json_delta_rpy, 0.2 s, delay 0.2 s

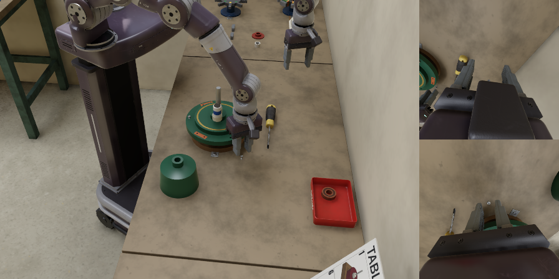R 536 -97 49, -1 -1 -100, -50 -87 1, 28. L 517 269 154, 0 1 -100, 69 72 0, 64. Base. Camera 1014 -917 944, -44 60 -67, 81 59 -1

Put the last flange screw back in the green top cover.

{}
